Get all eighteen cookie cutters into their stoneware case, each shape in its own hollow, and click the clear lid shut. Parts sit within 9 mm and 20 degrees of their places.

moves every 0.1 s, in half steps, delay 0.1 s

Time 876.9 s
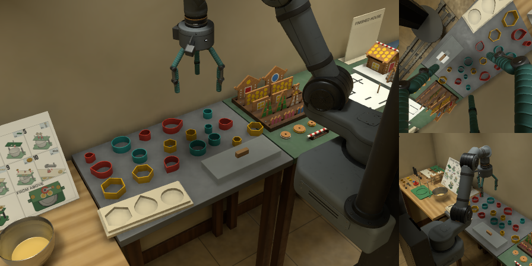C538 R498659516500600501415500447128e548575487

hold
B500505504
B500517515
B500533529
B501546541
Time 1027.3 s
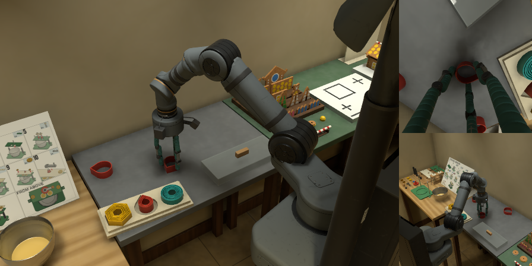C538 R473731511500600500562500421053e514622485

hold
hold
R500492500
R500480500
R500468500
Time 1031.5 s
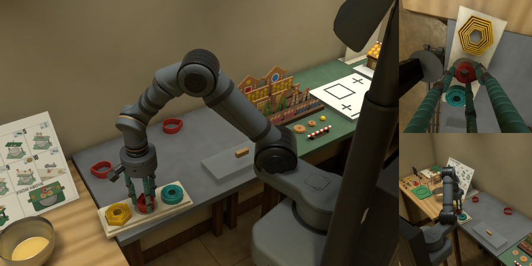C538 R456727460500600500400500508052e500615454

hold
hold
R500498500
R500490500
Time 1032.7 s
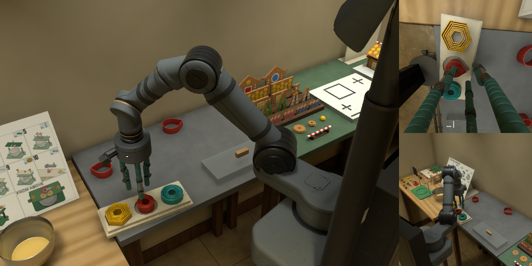C538 R450719469497600502403497523048e501613456

R448496568502536511488
R448498568504536511500
R448502568504536511488
R448504568502536511500
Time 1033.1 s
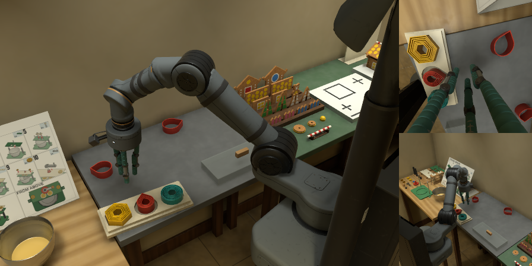C538 R438719485491599505415490551031e495621464

R448504570500536510488
R448504568500534510500
R448506568501534513494
R448510566501534513500
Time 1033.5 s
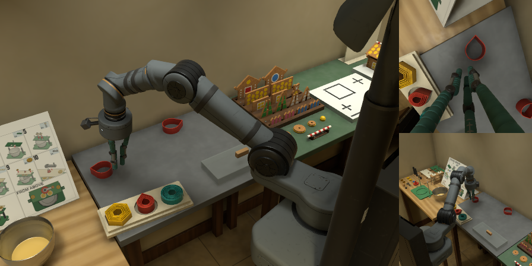C538 R427719500485599507432485572017e489632470

R452512561499532512500
R462516549500524508500
R474516533501516506500
R486510515501508504500
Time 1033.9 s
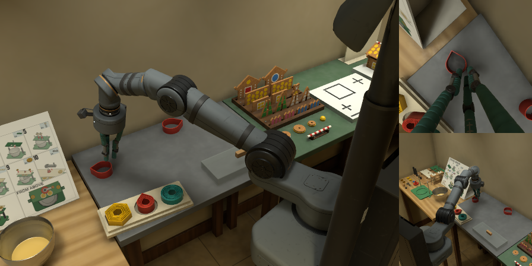C538 R420722510482598509446482582017e485642474

hold
R498500502
hold
hold
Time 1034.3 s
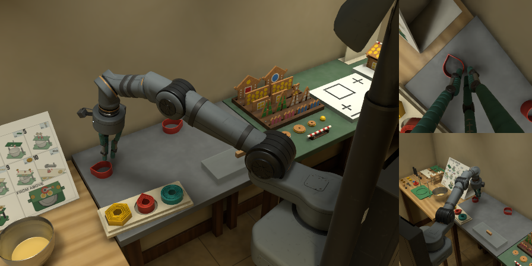C538 R419723511481598510449481584017e484646475

R498510500
R498520498
R498530500
R500532500
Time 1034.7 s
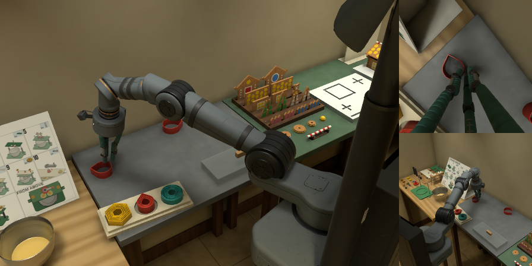C538 R418726511481598510448481584017e484647475

R500528502
R500520500500500502483
R500510500
hold
